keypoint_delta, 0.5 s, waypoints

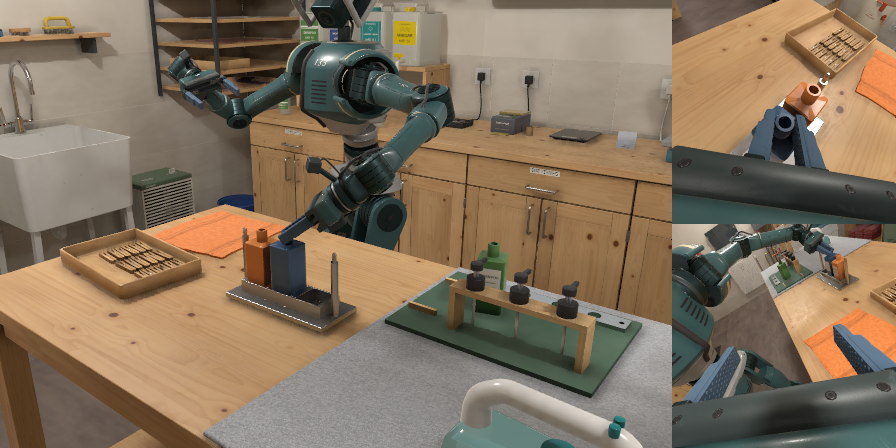R -337 249 1788, 65 32 -69, -76 22 -61, 110. L -97 421 1130, -79 60 11, 13 0 99, 22. Base. Camera 565, 0 33 94, 100 1 0

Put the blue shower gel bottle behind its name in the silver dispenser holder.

R500500500 L501511501498501490501501508 B500500500
